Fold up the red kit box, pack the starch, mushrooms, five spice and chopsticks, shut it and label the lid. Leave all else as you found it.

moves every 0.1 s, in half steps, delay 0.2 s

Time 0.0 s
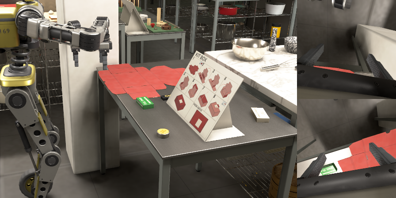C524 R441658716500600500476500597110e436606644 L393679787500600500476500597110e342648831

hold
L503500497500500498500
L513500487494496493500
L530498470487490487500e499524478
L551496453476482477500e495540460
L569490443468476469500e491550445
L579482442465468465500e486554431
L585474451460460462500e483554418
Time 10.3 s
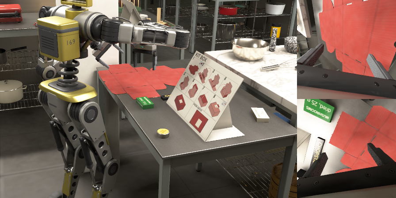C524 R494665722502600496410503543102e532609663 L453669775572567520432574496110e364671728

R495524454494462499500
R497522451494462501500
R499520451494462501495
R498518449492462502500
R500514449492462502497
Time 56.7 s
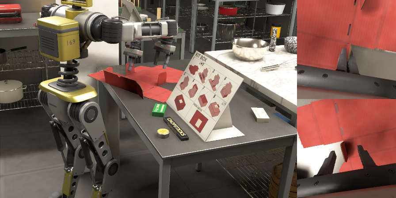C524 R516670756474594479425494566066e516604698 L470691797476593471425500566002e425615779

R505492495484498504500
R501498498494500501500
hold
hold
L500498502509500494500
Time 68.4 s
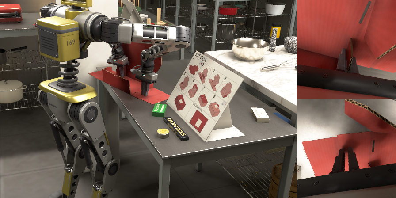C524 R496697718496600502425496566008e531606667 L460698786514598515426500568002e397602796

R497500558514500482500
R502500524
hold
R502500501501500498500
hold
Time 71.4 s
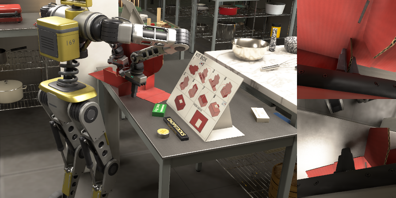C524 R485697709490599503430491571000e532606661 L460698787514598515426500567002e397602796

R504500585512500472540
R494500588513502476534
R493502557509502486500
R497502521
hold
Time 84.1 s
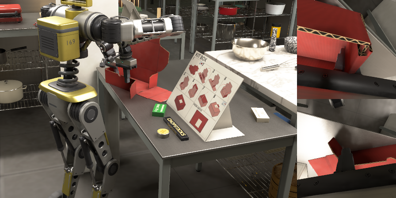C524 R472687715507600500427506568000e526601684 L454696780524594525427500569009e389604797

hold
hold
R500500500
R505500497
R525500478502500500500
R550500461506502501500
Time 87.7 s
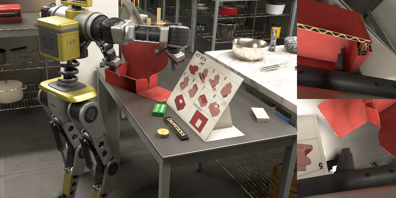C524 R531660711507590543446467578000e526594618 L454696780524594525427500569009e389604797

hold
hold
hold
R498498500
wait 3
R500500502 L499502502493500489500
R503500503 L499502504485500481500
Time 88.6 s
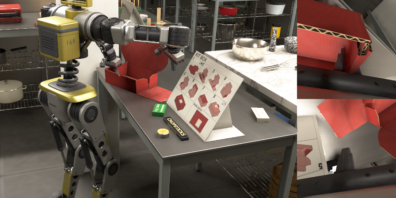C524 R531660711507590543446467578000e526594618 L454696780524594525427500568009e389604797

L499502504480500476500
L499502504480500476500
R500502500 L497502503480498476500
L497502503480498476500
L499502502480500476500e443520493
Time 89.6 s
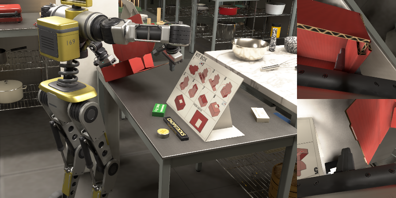C524 R526662717507590543446467578000e529592624 L453696781554584498434543561009e366608797

R454430542497498495500e510460549 L500502502502500500500
R449438547498500499520e508460560 L500502502505500503500
R444458550500500502500 L500502502510500508500
R442486551506500507540 L502502501515500513500
R452530538513498513500 L504504499521500520500
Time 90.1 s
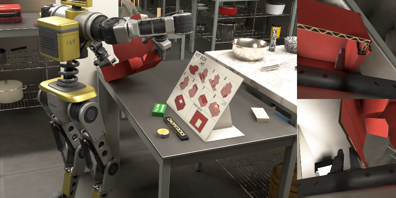C524 R513648729508590542446469578020e532584639 L453696781552586500433541562009e367608797

R467568526521496518512 L504504499524502523500
R474588521521494520500 L504504499524502525500
R475590522521494518500 L504506499524500521500
R472588529515492511500 L502506500521500518500
R472584529509490502493e502546543 L502506500518500514500
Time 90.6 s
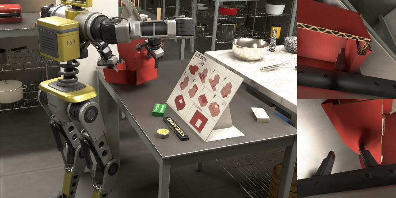C524 R503664737494583556449449570062e534595644 L453696780533593517428514568009e379608798

R476568528498490490500 L502506500513500509500
R480550521489490480497 L502506500507500504500
R488532517482490476500
R494522510477492473500 L502506501501502498500
R499518506477494471500
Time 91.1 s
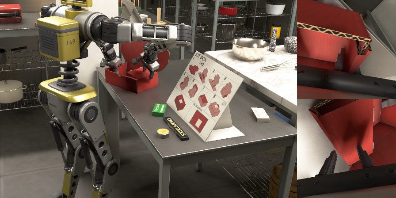C524 R497680743497585552439457566051e533602659 L454696780524594525427500568009e387607797

R501520504477496473494
R502526501475496473500
R502534501475496473486
R505548497478496476500
R503562497484496485496
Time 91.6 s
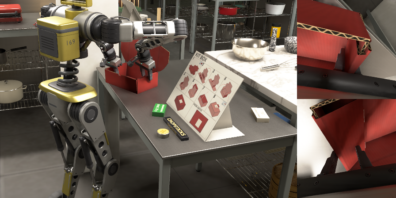C524 R498684743518593533429489570034e529600676 L453696781523594526427500568009e387607797

R505554497490498494500
R503536497
L502506500
hold
R504500499
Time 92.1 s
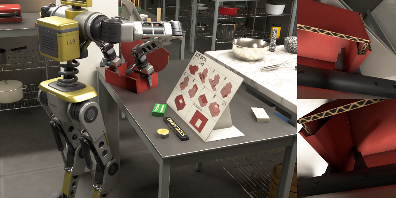C524 R499694743524594526427500568031e526605682 L454696780524594525427500568009e387607797

R504500499500500498500
hold
hold
R500500500500500500500 L500500500500500500500
hold
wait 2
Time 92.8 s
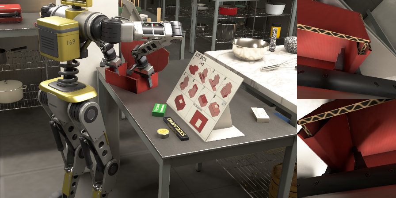C524 R499694743524593526427500568031e526605682 L454696780524594525427500568009e387607797

hold
R509498494500500500490 L500504500502500500500
R516496488500502498490 L500506500
R514496489500502498490
L497506505504498499500
R506508499498500499493 L495506505
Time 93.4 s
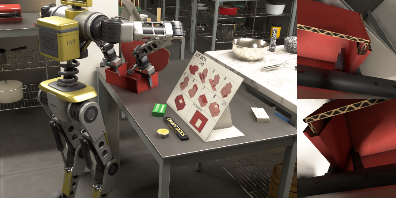C524 R501693741524593527427499569018e527604680 L454696780524594525427501569009e387608797

R504516499
hold
hold
R501514498498502499493
hold
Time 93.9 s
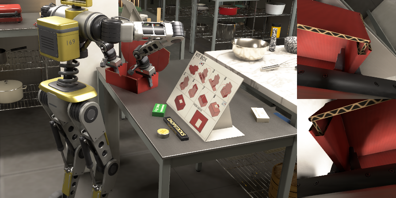C524 R501694741524593527427499568015e527604680 L454696780524594525427500568009e388608797

R498510499
hold
R498510499498500500497
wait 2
R500524498498500500500
R500536498498498500500 L499508502
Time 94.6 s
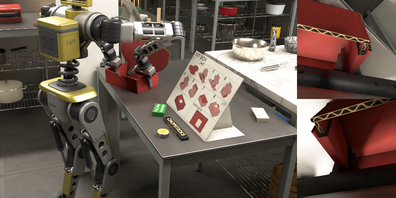C524 R501694741525593527427500568009e527605680 L454696780524594525427500568009e387608797

R500538498498500500505 L499516502
R500530498498500500507 L499522502
R500528498500500500505 L499524502
R500524498502500500514 L499524502501500498515
hold
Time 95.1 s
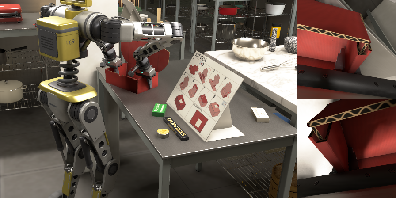C524 R501696741524594526426500568009e527606681 L454696780523594526426500568009e388608797

R501524498 L497522505
hold
hold
R504522499501500496500
hold
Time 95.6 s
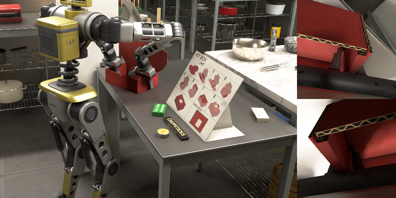C524 R501696741523594526426499568024e527606680 L454696780524594525427501568024e387608797

R504522499
hold
R501516498 L497514503
R493480487 L486480493
R480438476 L477438481
R473402473504500499500 L478404475
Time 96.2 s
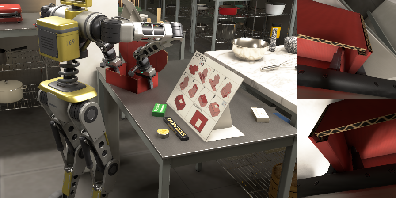C524 R501696741523594525426500568024e527605680 L454696780523594524427501568024e386607798

R472394470500500502500 L477396471
R479396474498498509500 L479398474496500501500
R484396475495498515500e509432453 L485396479491500504500
R495396468492498518500 L490396484487500507500e478436495
R509400461490498519500 L491396488485500508500e474438494
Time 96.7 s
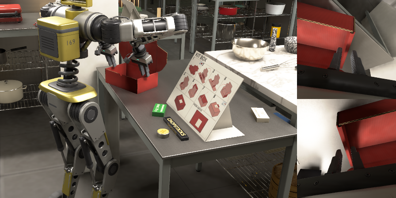C524 R495671733519595525426497567024e531589670 L447672773524594524426502568024e378594799

R521412448488498517500 L485408489482500510500
R523434439487498515500 L479432491480500511500
R512502456485500514500 L484502492478500513500
R502564481486500510500 L494564493480500513500
R498564499491500506500 L499566496488500509500
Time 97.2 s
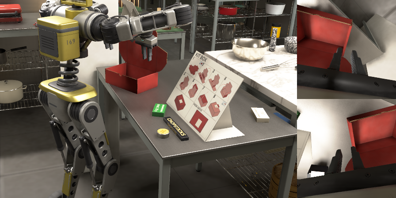C524 R498651720503599515426492567024e532581651 L443651770515599508426506567024e371585797

R498526500497500503500
L500502498500500500500
hold
R500502502
R500510500e498508500 L500510500e500506498
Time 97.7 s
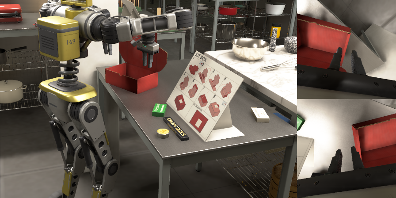C524 R497659719501599511426493567024e533585654 L443659769511599502426507567024e373589798

R500524500e498522500 L498524499e500520498
R500534500e500534500 L500534500e498532500
R500530502e500530500 L500530502e498532500
R500520500e500518500 L500520500
Re500506500
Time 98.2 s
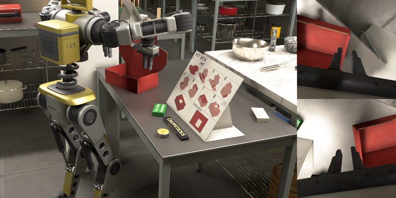C524 R498664719501599511426493567024e533590654 L443664769511599502426507567024e373594798

L500500500
hold
hold
hold
B499500497
B495500489
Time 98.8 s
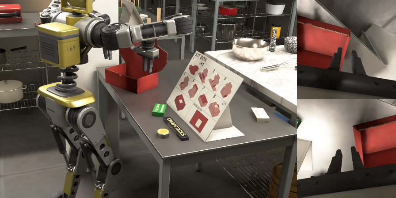C524 R498666719501599511426493567024e533591654 L443666769511599502426507567024e373595798

B490500477
B486500466
L501498498500502500500 B482501457
R501500498 B478501448
B474502440
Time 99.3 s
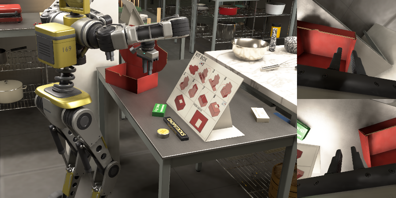C524 R497666707502599511433493574024e526591638 L447666762511599501433507574024e381595797

L500500498 B471502433
B469502427
B468502423
R500500498 B467502420
L500500500 B466503419
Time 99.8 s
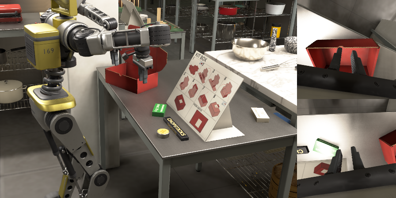C524 R490666674504599510453493588024e500591600 L456666739511599498454507588024e400595790

B466503419
B466503421
B468502424
B470502429
R500500502 B473501435
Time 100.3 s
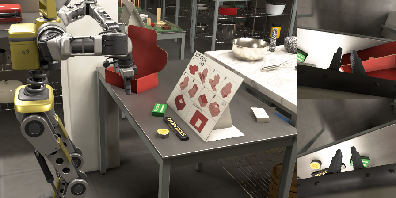C524 R469666636507599508484493598024e460591565 L458666709510599495484507599024e420595777

B476501442
B479501450
B483501459
B487500469
L500500502 B491500480
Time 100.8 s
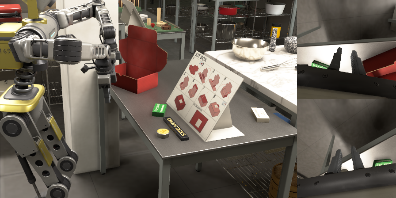C524 R453666619509599507502493600024e427591549 L454666693509599493502507600024e430595764

R502502501 B496500491
B501500495
L500502502 B507500490
R502500500 B513500480
B518500470
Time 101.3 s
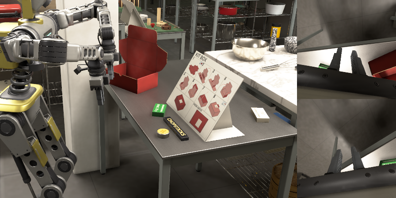C524 R450666615509599506506493600024e420591547 L455666689508599493507507600024e434595761

B523499461
R500500498 L501500498 B528499453
B533498446
B537498439
B540497433
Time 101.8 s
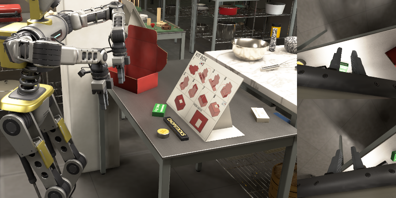C524 R456666598510599505524493597024e416591537 L474666670507599491524507597024e462595747

B543497428
B545497424
B548497420
B549496418
L500500498 B550496417
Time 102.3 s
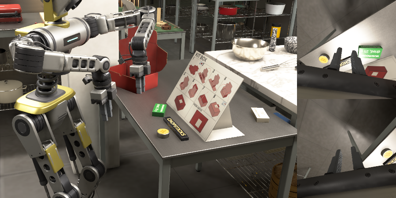C524 R459666573511599502547493588024e404591523 L494666638505599490547507588024e505595713

B550496417
R498500500 B549496418
B548496420
B546497423
B544497427
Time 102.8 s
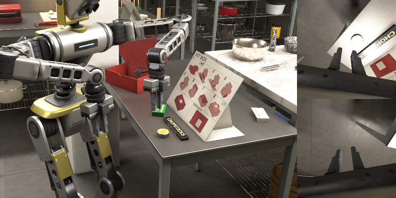C524 R455666542511599499571493570024e387591511 L508666593501599489571507570024e541595661

R500500500 B541498432
B537498438
B533498445
B528498453
L500500502 B523499461
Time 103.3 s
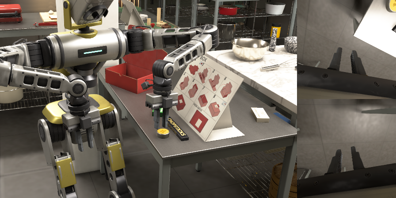C524 R445666519510599496586493551024e372591505 L509666556499599489586507550024e557595614

B518500469
R502500501 B513500478
B508500488
L500498502
hold
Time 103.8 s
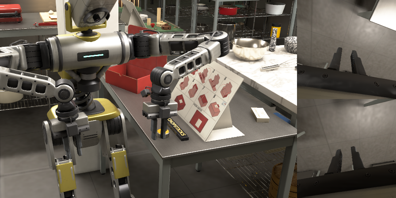C524 R439666510510599495591493541024e365591504 L507666541497599489591507541024e561595593

hold
hold
hold
Le502510501
Le502528501
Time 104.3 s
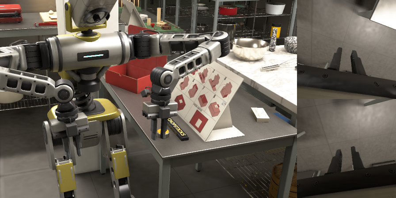C524 R439666510510599495591493541024e365591504 L507666541497599489591507541024e561595594

Le505544505
Le505554505
Le501552504
Le501550506
Le499554506
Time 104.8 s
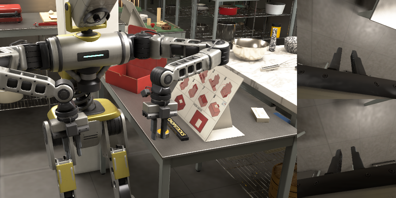C524 R439666510510599495591493541024e365591504 L507666541497599489591507541024e562606595

Le495556503
Le492554502
Le493552504
Le492542502
hold
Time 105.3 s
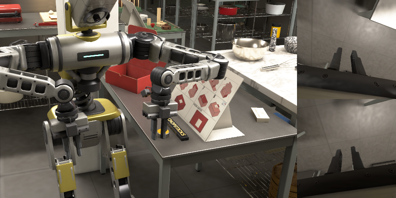C524 R439666510510599495591493541024e365591504 L507666541497599489591507541024e561620596

hold
hold
L537498510500484500503
L574496519498468500505
L592498525496462501500
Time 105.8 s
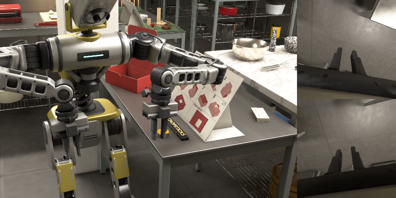C524 R439666510510599495591493541024e365591504 L509665541498599489589507545027e561622598

L592500525496462501500
L592502525498462500500
L592502525498462500505
L593500527498462500500
L593498527498460500500
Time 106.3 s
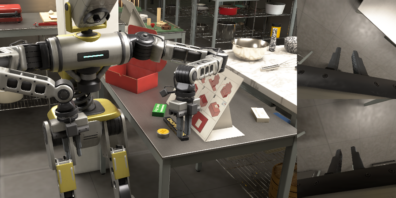C524 R439666510510599495591493541024e365591504 L534665548501599486568509573034e565616620

L591498528498460500500
L591498530496462501505
L590496532496462501500
L588496535498462500503
L588496535498462500500
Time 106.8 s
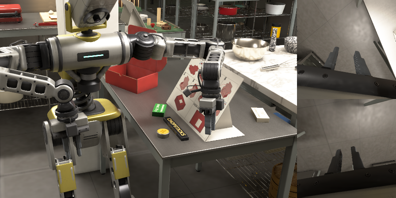C524 R439666510510599495591493541024e365591504 L558665556505599485538512592039e564610636

L587494537498462500500
L587494539498462500500
L586494541498462500505
L584494544496462501500
L583494546496462501500
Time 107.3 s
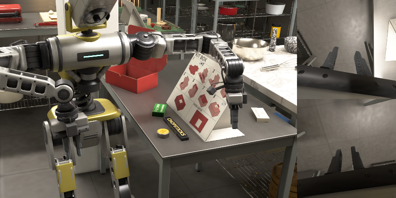C524 R439666510510599495591493541024e365591504 L582663566509599486504514599047e562606644

L580494551498462500500
L578494553498462500505
L575494556498462500500
L572494559498462500500
L569496564498462500500
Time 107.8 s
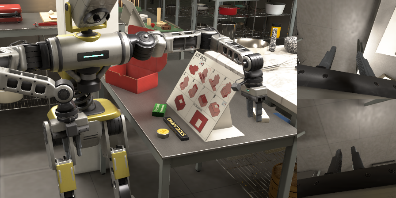C524 R439666510510599495591493541024e365591504 L605662581513598488466516592052e560603649

L566498569498462500505
L560498572498462500500
L555498575498462500500
L548502581498462500500
L543506584498462500505
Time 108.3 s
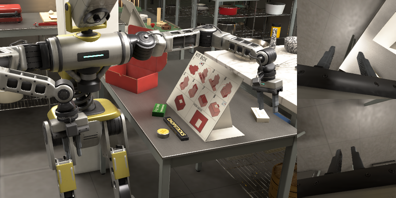C524 R439666510510599495591493541024e365591504 L621661600516598491436518574057e558601652

L535506588498462500500e489494521
L527508588496462501503
L519512590496462501500
L513516591498462500500
L505518591498462500500
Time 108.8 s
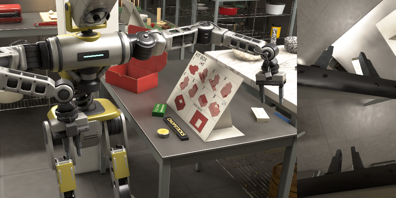C524 R439666510510599495591493541024e365591504 L629663621518598493415519550065e555598657

L499522591499462502505
L493526590499462502500
L490528587498462500500
L485534584498462500500e483498523
L483540574499464502500
